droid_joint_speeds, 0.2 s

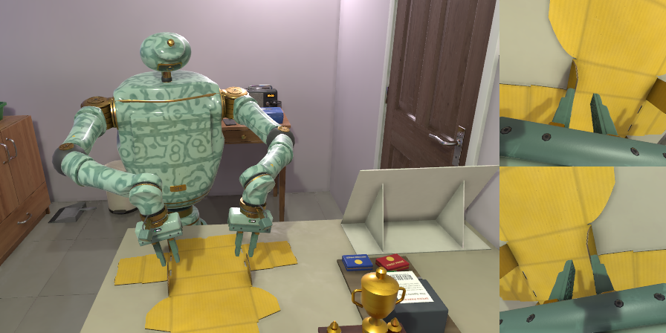R joints 89 17 -88 66 114 -91 81, 597 -68 870, 2 19 -98, -10 -98 -19, 26. L joints 86 20 -79 58 115 -99 61, 620 132 870, -2 -18 -98, -9 -98 19, 27. Torso joints 281. Base. Camera 1532 -90 1490, -90 24 -37, 26 96 -2

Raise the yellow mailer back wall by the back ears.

[0.12, -0.41, -0.10, -0.81, 0.46, -0.66, -0.08, 0.72, 0.26, 0.02, -0.29, 0.31, -0.04, -0.41, 0.57, 0.74, 0.000, 0.000, 0.000, 0.00]
